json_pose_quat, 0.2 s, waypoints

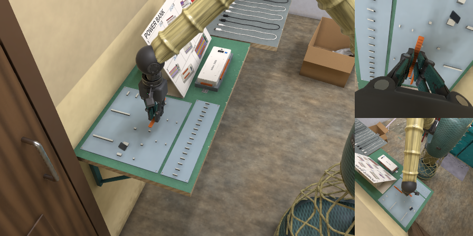R 823 -115 80, 1 0 -100, 96 -28 1, 11. Camera 650 665 926, 8 -67 -74, -100 -9 -3
{"arm": {"position": [0.823, -0.115, 0.080], "rotation": [0.004, 0.800, 0.600, 0.003], "gripper": 0.011}}

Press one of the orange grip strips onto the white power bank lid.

{"arm": {"position": [0.794, -0.157, 0.080], "rotation": [0.000, 0.800, 0.601, 0.000], "gripper": 0.008}}
